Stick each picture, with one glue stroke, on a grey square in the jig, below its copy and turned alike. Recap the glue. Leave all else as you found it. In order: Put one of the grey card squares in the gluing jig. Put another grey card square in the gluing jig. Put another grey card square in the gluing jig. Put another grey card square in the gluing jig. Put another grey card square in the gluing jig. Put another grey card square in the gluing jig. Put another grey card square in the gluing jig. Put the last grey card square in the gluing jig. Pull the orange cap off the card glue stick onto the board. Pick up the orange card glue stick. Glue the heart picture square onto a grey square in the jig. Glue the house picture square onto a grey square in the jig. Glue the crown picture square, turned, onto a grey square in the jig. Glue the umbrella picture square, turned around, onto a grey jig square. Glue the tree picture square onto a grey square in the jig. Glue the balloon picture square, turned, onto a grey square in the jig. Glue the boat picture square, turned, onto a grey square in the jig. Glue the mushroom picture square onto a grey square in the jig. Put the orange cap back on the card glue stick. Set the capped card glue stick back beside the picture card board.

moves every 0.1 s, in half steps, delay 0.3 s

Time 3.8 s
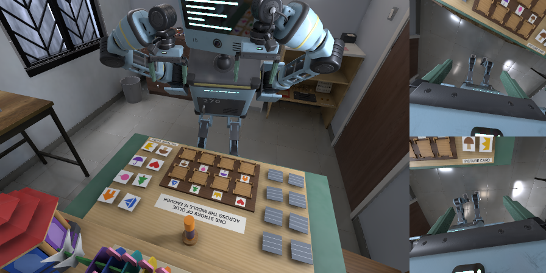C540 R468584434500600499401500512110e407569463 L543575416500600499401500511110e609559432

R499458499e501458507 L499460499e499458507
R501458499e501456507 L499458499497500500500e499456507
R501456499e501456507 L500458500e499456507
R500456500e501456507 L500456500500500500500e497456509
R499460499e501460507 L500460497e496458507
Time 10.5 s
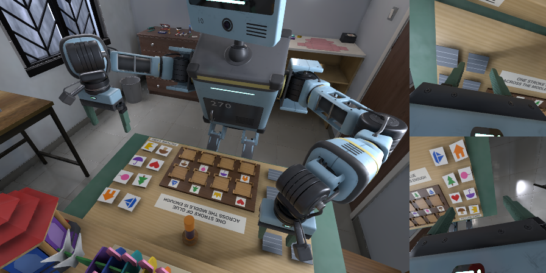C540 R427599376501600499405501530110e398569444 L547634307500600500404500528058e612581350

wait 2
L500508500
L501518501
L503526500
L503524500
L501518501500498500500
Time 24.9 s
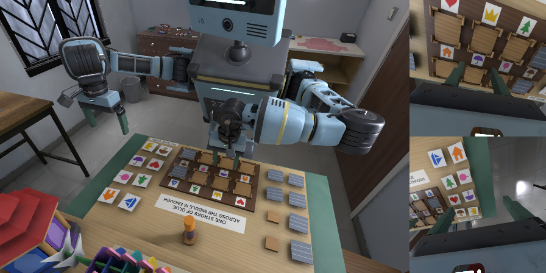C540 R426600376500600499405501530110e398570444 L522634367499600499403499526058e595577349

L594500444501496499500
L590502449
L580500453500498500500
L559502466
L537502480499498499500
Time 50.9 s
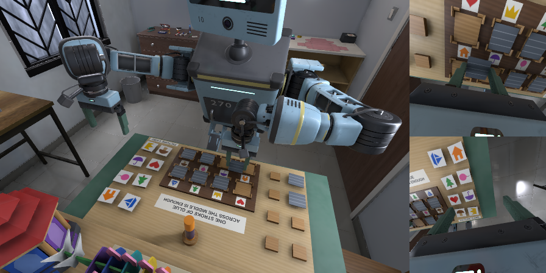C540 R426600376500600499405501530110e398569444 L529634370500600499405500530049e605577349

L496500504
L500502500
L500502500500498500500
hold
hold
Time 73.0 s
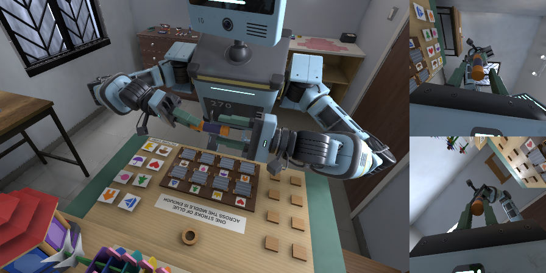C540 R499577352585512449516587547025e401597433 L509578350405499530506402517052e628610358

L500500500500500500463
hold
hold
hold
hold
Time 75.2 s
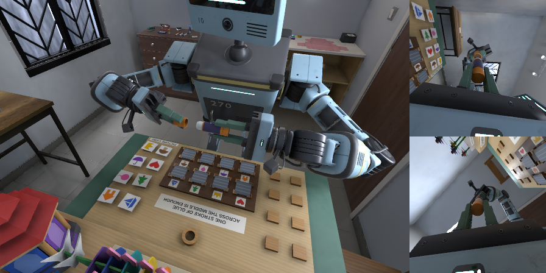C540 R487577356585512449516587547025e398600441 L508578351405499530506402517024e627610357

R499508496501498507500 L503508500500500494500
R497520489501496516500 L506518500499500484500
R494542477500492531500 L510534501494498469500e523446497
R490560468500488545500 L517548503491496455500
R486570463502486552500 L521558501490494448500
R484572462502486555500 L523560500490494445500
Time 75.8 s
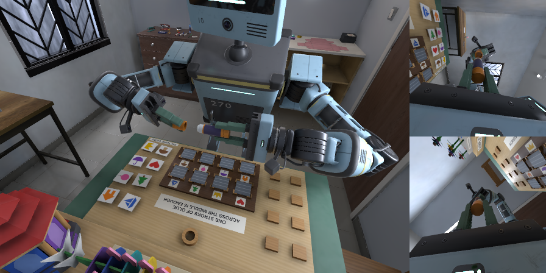C540 R487579355585517451511587548025e398600440 L508579351405505530501402518024e628608357

R483572463502486555500e524468450 L525560500488496443500
R481572462502486555500 L527558501488496443500
R480570461502486555500 L527558501488496446500
R480568461502488555500 L527556501488496446500e473448490
R480566461500488554500 L528556500490494445500e463448489
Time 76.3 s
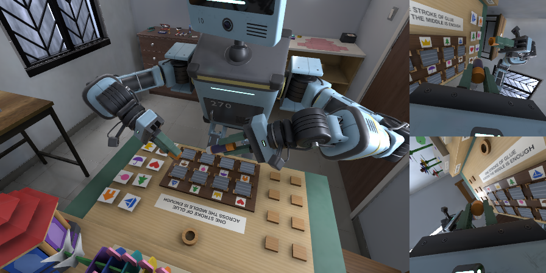C540 R483599344572559463460578547025e403594428 L514596351419554522452417527024e631590356

R479566462499486555500 L530552501488494443500e459454487
R477564461500486557500 L531552500488496443500
R477566461502486555500 L531552500488496446500
R477562461502486552500 L530548498488494449500e445468490
R480558463500488551500 L528542500491494452500e445466493
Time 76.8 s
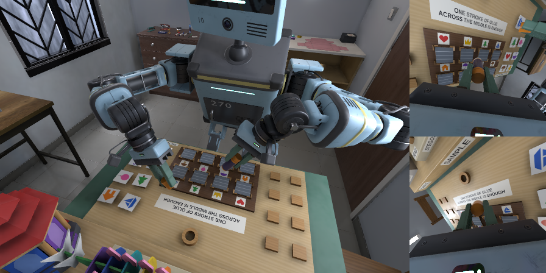C540 R477618334537588471422547541025e413587414 L522611351455589510417455531024e624577353

R483548469500490542500 L523532503493496462500e455478495
R487536476499492533500 L516520501494498475500
R491532486499494518500 L508514500497500486500
R497528494500498508500
R499526499500500503500 L499502501
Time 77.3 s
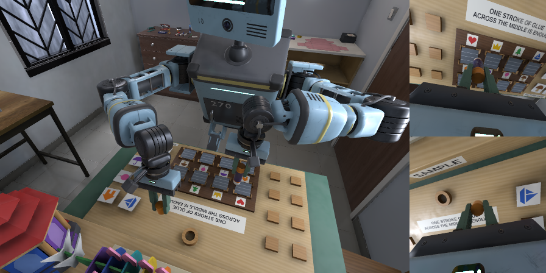C540 R472633324499597475405507532025e426584401 L529622351495600500405496530024e610570351

R501522499
R501514501
R500508500
hold
hold
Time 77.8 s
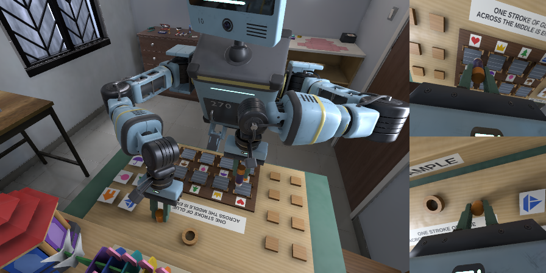C540 R471640323492597475405500530025e429587399 L530623351499600499405500530024e607569351

R500500500500500500521
hold
hold
hold
hold
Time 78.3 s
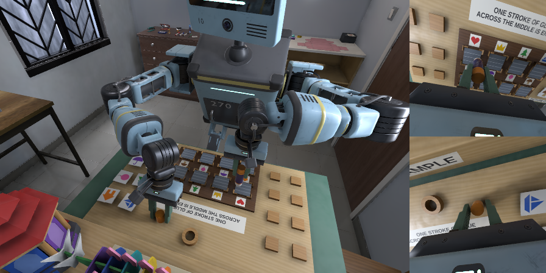C540 R471640323492597475405500530042e429587399 L530623351499600499405500530024e607569351

R501494501
R501484501
R501468501
R501456504
R500460508
R497472514501500499512
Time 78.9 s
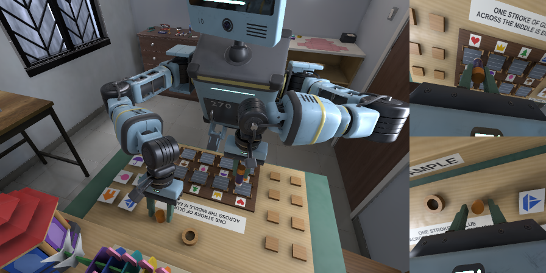C540 R471638323492596475405500530046e429586399 L530623351499600499405500530024e607569351

R487490541506500497500
R479500569510502496500
R472506593513502496500e441494548
R468506606516502496500
R467506610518500496500
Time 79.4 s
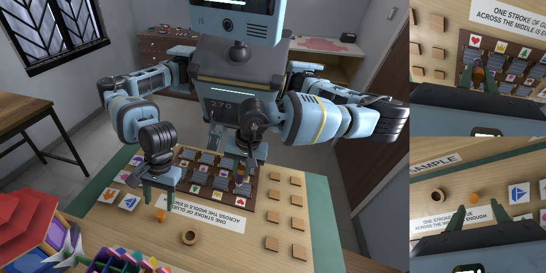C540 R470631330494597477405501530058e426582402 L530624351499600499405499530024e607569351

R468510609518500496500
R469508608517502494500
R471506603516502496500
R476504584513502496500
R482504561511500497500
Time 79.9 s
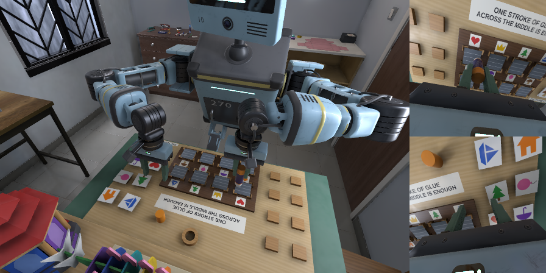C540 R462632358498600490405501531058e411582417 L530624351499600499405500530024e607569351

R490504533
R497502511
R500502503
hold
hold
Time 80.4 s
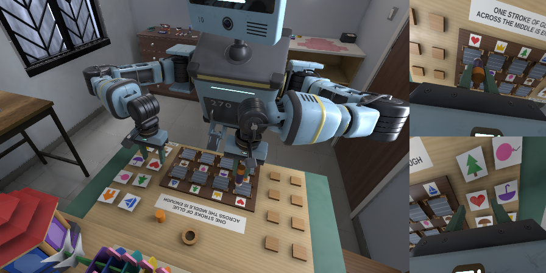C540 R457634374500600499405501532058e402584429 L530623351499600499405500530024e607569351

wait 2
R500508500 L500506500
R500518500 L500512500
R500524500 L500516500
R500526500 L501516499
R499520501 L501512499
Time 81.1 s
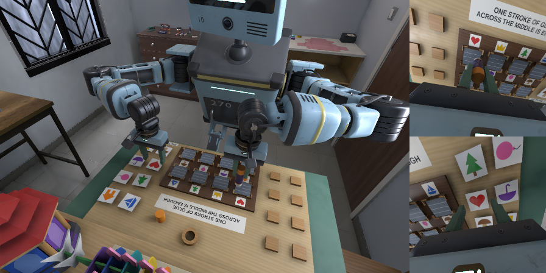C540 R457635375500600499405500532058e402585429 L530624351499600499405500530024e607569351

R499510501 L500506500
R500504500
hold
hold
R499500499500500500489
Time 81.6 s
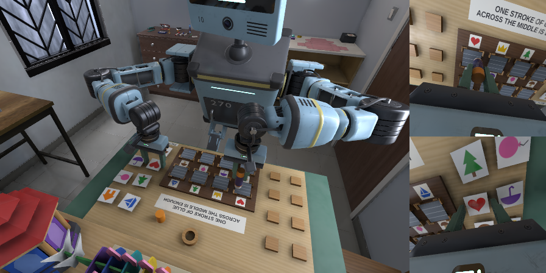C540 R457640375500600499405500532058e402587430 L530627351499600499405500530024e608571351

hold
hold
hold
hold
R500500500500500500496
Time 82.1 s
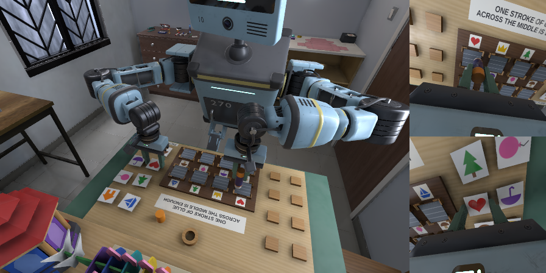C540 R457640375500600499405500532049e402587430 L530627351499600499405500530024e607571351

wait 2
R501494499 L507506499
R501484499 L516506496
R501472499e499478501 L530506493
R501468499e500476500 L535504490
R510476496e504486493 L534504491
R521488493 L527502493
R538496487 L518488496
R555502484 L516474496
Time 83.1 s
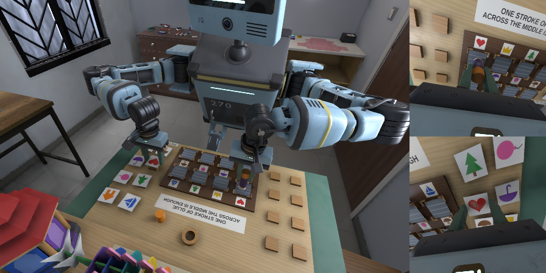C540 R457636375500600499405501532049e402584429 L533627349498600499405499530024e613572351

R573500477 L535472490
R589500473 L564482481
R600500470e569490425 L589492473
R604498468 L603496470e586510538
R606498467499498499500 L607496471e588508545
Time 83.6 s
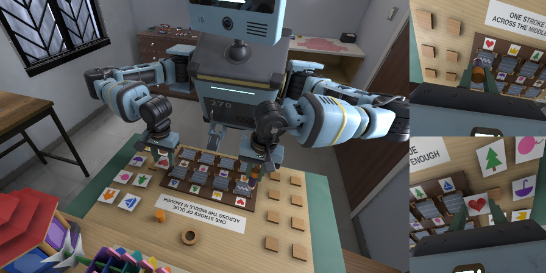C540 R469633371500600499405500532049e409583419 L541623347499600499405500530024e619570353

R606496467 L605492471e582510548
R604500466 L603496470e574516548
R606500467 L600498470e564516546
R606500467 L579496477
R604498468500498500500 L554496486
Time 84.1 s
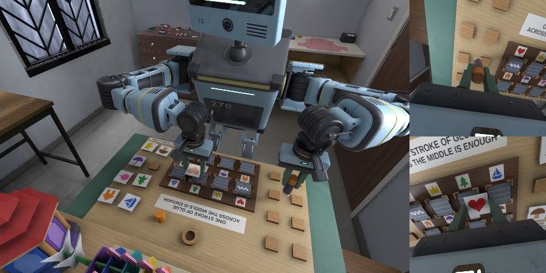C540 R497633362500600499405501531049e429581400 L567621339499600499405499530024e641573363

R597500470 L525500491
R588500471 L508500497
R564500478
R541500487
R518500493
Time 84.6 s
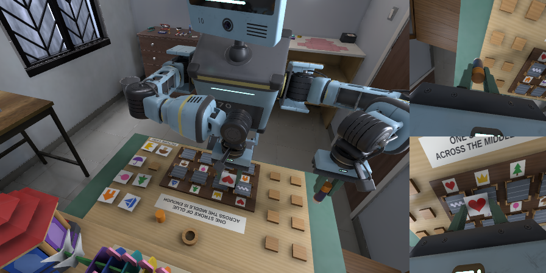C540 R525633352500600500405500530049e456581388 L585620333499600499405500530024e653576371

R506502497
hold
hold
hold
R500508500
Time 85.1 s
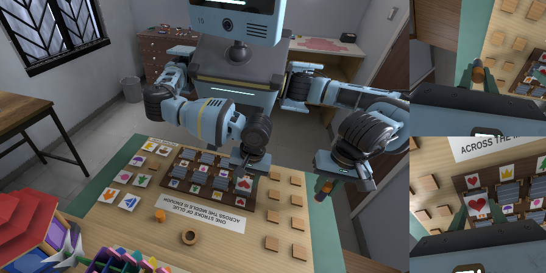C540 R535633349501600500405501530049e467581386 L586620333499600499405500530024e653576371

R500518500
R500524500
R500526500
R500520500
R500510500
R500504500
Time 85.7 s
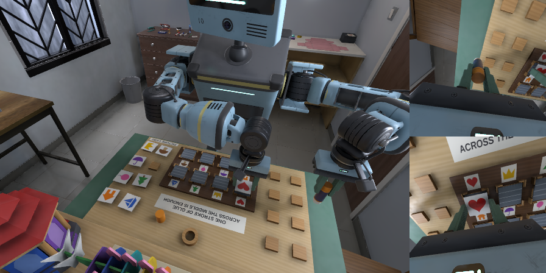C540 R535636349500600500405500530049e467583386 L586620333499600499405500530024e653576371

hold
hold
R500502500
R500500500500500500510
R500500500500500500509
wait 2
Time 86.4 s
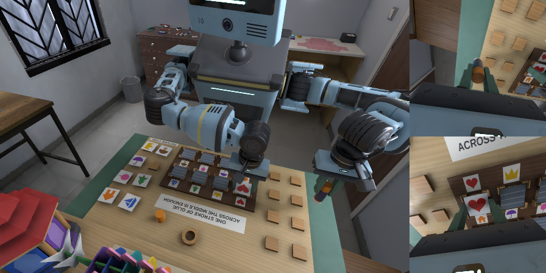C540 R535638349501600500405501530049e467584386 L586620333499600499405500530024e653576371

hold
R500492500
R497484500
R494474500 L493500504
R487468499 L486500511
R456476496500498500500 L472502523
R425490493 L461502531
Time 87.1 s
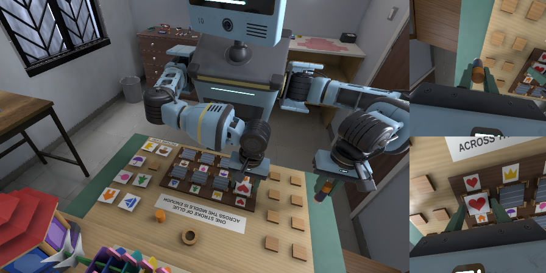C540 R535637349500600500405501530058e467583386 L586620333499600499405500530024e653576371

R401498492500498500500 L451502536
R391502491500498500500 L448502538
R388502491500498500500 L451504538e472486480
R388502491500498500500 L451502538
R390502492500496500500 L452502540
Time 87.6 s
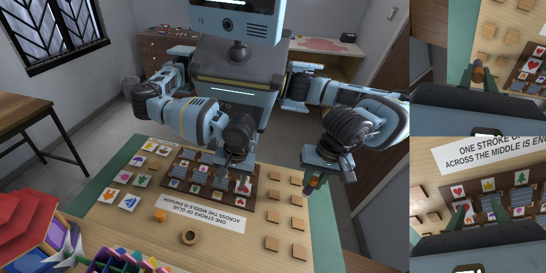C540 R521632348500600500404501529058e454581388 L578621340500600499405500530024e649576368

R390502492 L451502538
R390502489e435494540 L452502537
R390502489500498500500e441494540 L452502537
R390502489e445504538 L451504538
R390504492501498501500e449506540 L452504540
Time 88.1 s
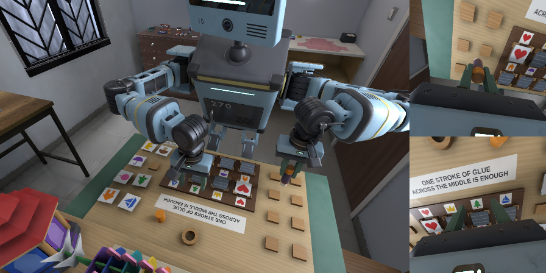C540 R490632346501600499404501527058e432583398 L564622351500600499405500530024e641573363

R388498491500498500500 L452500537
R391498491500496500500 L452500537
R391504491 L451504538
R392502489 L452502537e448482485
R397502491499498501500 L454502536e446486486
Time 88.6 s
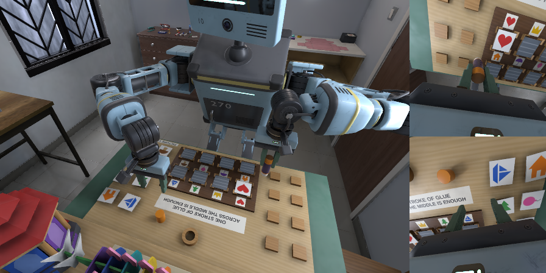C540 R460632344501600499403501525058e417583409 L552622361500600499405500530024e629570357

R409502492 L461502531e455490489
R433500493 L472502523
R459500496 L482502513
R482502499 L492502506
hold
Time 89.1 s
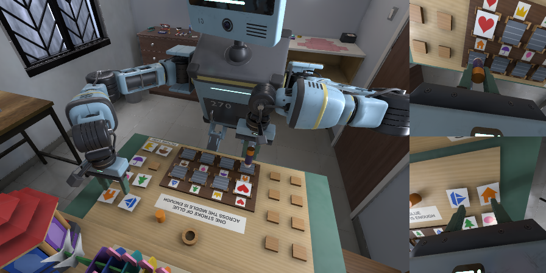C540 R432633342501600499403501523058e410584417 L539623371500600499405500530024e615566353

L500500500
R500500500
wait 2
R500508500 L500506500
R500518500 L500512500
R500526500 L500516500
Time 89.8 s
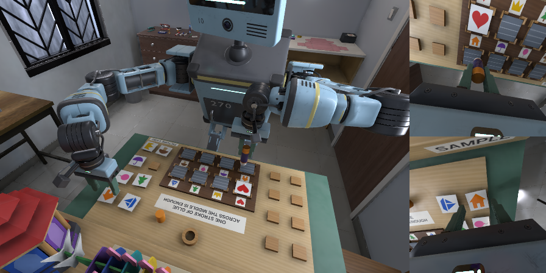C540 R427634341501600499403501523058e410584418 L537623373499600499405500530024e612566353

R500526500500498500500 L500516500
R500520500 L501514501
R500510500
L500504500
L500504500500500500500
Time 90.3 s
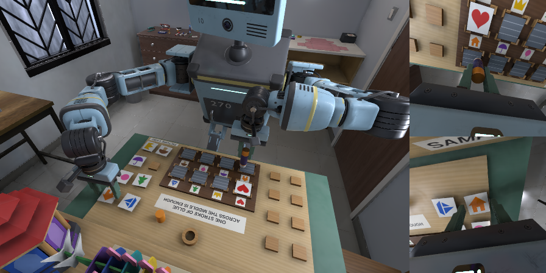C540 R427639341501600499402501522058e410586418 L537627373499600499405500530024e612568352

R500502500500500500489
hold
hold
hold
hold
R499500499500500500496
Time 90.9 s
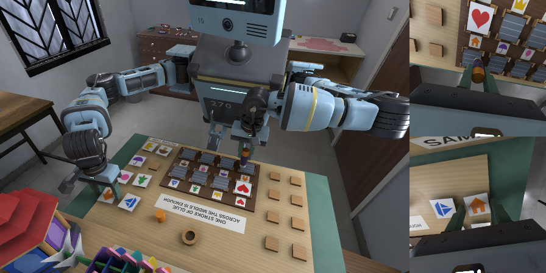C540 R427640341501600499402501522058e410587418 L537627373499600499405500530024e612568352

hold
R501500499
hold
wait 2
R500492500 L507504499
R500484500 L516504496
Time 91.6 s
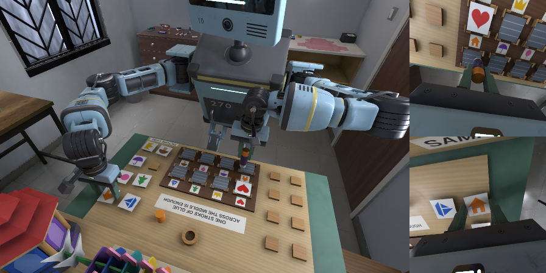C540 R427640341501600499402501522049e410587417 L537627373499600499405500530024e612568352

R500472500 L527504493
R503468500 L535504490
R510476501 L534504491
R521488504 L528502494
R538496510500502500500 L518488496
R555500515 L516474493
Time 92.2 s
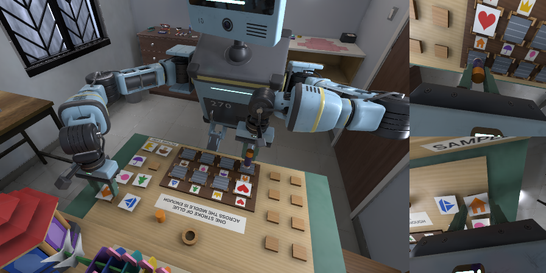C540 R427634341501600499402501522049e410585418 L541627372498600499405499530024e617569353

R574500522501502499500 L532474481
R589500526e511494489 L559484469e567500529
R602500528501502501500e517494480 L582490457
R606500529e521496476 L595494453
R606500529501502499500e524494476 L599496449
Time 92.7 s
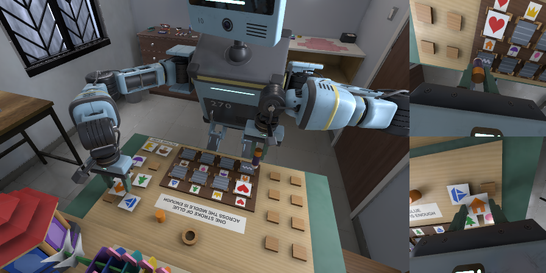C540 R439633345501600499403501523049e410584417 L548623369499600499405500530024e625569356

R606498529500502497500 L600494447
R608500531 L599496449
R608502531501502499500 L593498451
R606498529500504500500 L573496460
R608500531 L554498471
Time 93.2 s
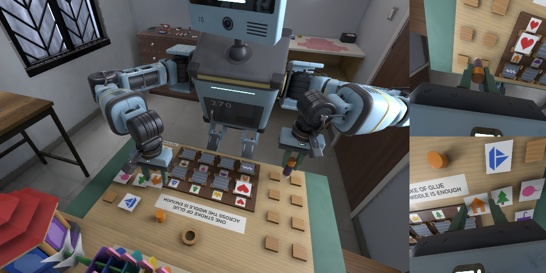C540 R467632352500600499403501525049e416582411 L572621355499600499405499530024e649573369

R606500529500502500500 L530498484
R606500529501502499500e566492459 L510498493499500499500
R606500529e573490460 L501500499
R605500531500502500500
R608496531
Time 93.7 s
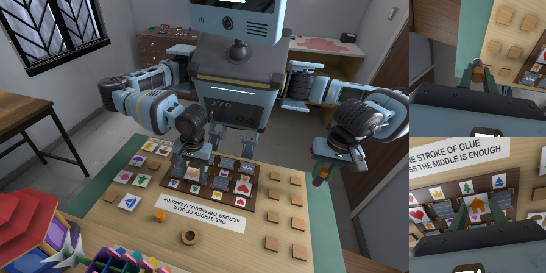C540 R493633359500600499404500527049e430582399 L589620346499600499405499530024e660578378

R606500529500502500500
R602500528
R593500525500502497500
R571500519500502497500
R548500514
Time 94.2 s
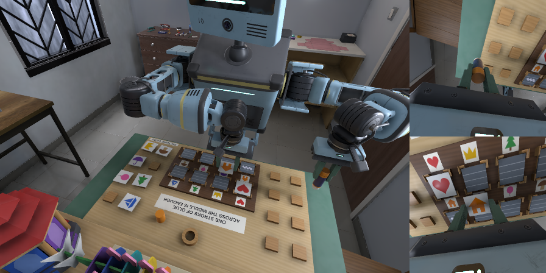C540 R522633366500600500404500529049e451580389 L590620346500600498405500530024e660578378

R523500506
R507502501
hold
hold
R500500500
